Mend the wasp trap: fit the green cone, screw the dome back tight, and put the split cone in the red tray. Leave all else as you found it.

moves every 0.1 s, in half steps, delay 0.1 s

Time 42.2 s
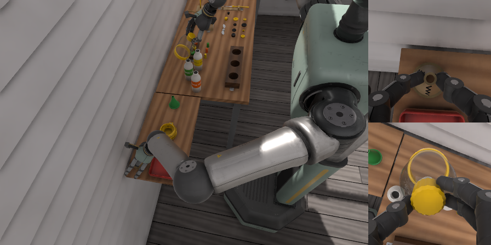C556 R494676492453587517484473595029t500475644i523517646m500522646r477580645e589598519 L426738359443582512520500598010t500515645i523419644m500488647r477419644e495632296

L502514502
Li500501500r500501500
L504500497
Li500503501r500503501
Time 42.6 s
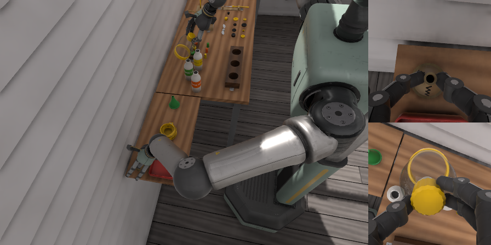C556 R494676493453587517484473595029t500475644i523517646m500522646r477580645e589598519 L426743359443581511520500598010t500515645i523418643m500488647r477418643e495634298

Li500503501r500503501
hold
Lt500497499i500501500m500505499r500501500
L502498498t500501500i500498499m500501500r500498499
Lm500499500
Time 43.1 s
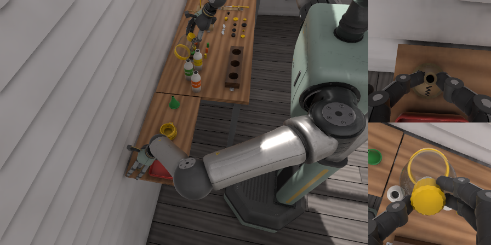C556 R494676492453587517484473595029t500475644i523517646m500522646r477580645e589598519 L427743359443581512520500598010t500515645i523422645m500488647r477422645e495634298

Lt500501500
L502498500t500501500i500499500m500499500r500499500
Lt500501500m500499500
Lt500505500i500499500m500495500r500499500
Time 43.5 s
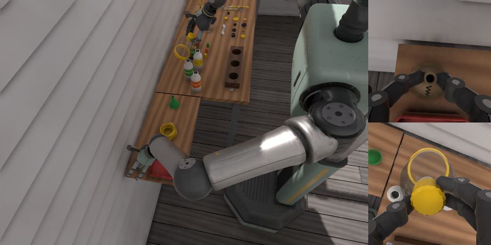C556 R494676492453587517484473595029t500475644i523517646m500522646r477580645e589598519 L427743359443581511520500598013t500517645i523420644m500486647r477420644e495634298

Lt500508500i500489494m500491500r500489494
L508486498t500511500i500486492m500489500r500486492
L522468496t500510500i500487491m500489500r500487491
L534454496t500506500i500489492m500493500r500489492
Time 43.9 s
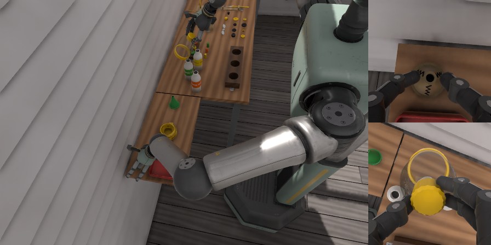C556 R494676492453587517484473595029t500475644i523517646m500522646r477580645e589598519 L427742359443581511520500598027t500523645i523411640m500479647r477411640e495634298

L547444499i500491493r500491493
L549450523500504500500i500493494r500493494
L547468554500508500500
L546486579500510500500i500499499r500499499
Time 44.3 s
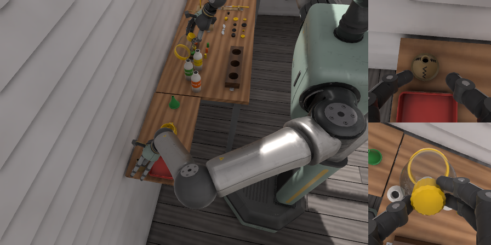C556 R494676492453587517484473595029t500475644i523517646m500522646r477580645e589598519 L436732361443581512521500598039t500529645i523399631m500472647r477399631e496627292

L542496592500512500500
L541502596500512500500i500498498r500498498
L540500592500512500500i500496496r500496496
L542498592500512500500
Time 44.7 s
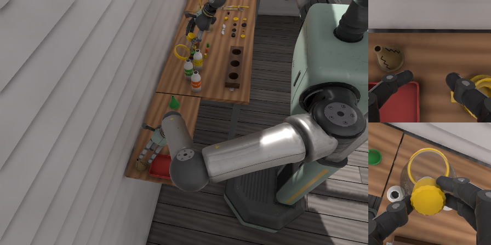C556 R494676493453587517484473595029t500475644i523517646m500522646r477580645e589598519 L445730380444581517529500596039t500529645i523400632m500472647r477400632e493629303

L542500594500512500500i500497498r500497498
L540500594500512500500
L538500592500512502500i500496496r500496496e497508578
L540500592500512502500i500498498r500498498
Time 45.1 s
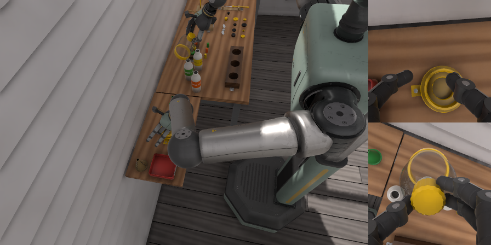C556 R494676492453587517484473595029t500475644i523517646m500522646r477580645e589598519 L453731400446581522538500593039t500529645i523400631m500472647r477400631e491631319

L540500592500512502500
L540498590502512500500
L539498588502512500500
L542498592500514500500
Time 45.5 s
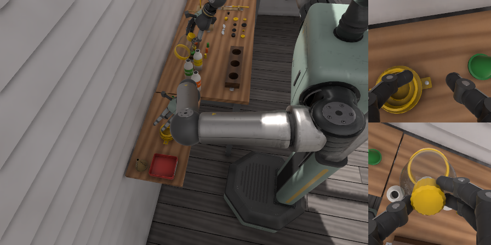C556 R494676493453587517484473595029t500475644i523517646m500522646r477580645e589598519 L461731421447581527546500589039t500529645i523398629m500472647r477398629e492634336

L540500590500512502500
L535500579502510502500
L531500563502510500500
L517498535500506500500
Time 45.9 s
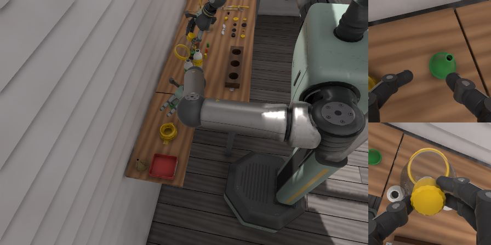C556 R494676493453587517484473595029t500475644i523517646m500522646r477580645e589598519 L470731441450580532554500584039t500529645i523398629m500472647r477398629e496636351

L509496513
hold
hold
L500498498
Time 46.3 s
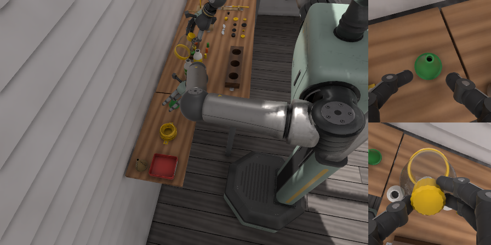C556 R494676493453587517484473595029t500475644i523517646m500522646r477580645e589598519 L472731446451580533556500583039t500529645i523398629m500472647r477398629e498637355

hold
hold
L493512503t500495500m500504500
L483526509t500494500m500506500
